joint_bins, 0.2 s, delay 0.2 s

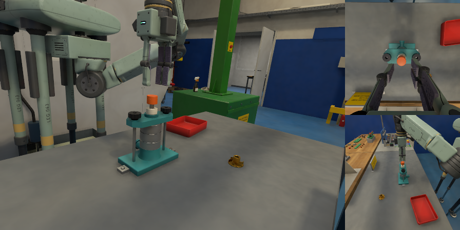R joints -35 116 63 96 60 111 122, 630 -148 231, 0 0 -100, 25 97 0, 42. Torso joints 605. Base. Camera 899 -559 273, -44 86 -27, 88 47 7

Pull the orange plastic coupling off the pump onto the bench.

127 124 131 135 131 123 125 89 128 128 128 128
